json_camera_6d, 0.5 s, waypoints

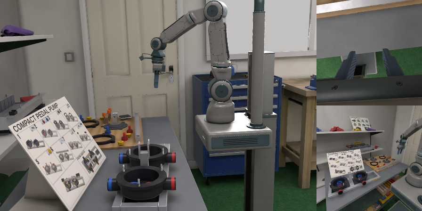R -12 -114 1830, -7 97 22, -3 -22 97, 47. Base. Camera 1399, -4 -97 -22
{"arm": {"position": [-0.012, -0.114, 1.830], "rotation": [-0.997, -0.056, -0.048, -0.034, -0.222, 0.974], "gripper": 0.047}, "base": [0.000, 0.000, 0.000]}

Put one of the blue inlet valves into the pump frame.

{"arm": {"position": [-0.116, -0.063, 1.778], "rotation": [-0.996, -0.067, -0.052, -0.036, -0.220, 0.975], "gripper": 0.022}, "base": [0.000, 0.000, 0.000]}
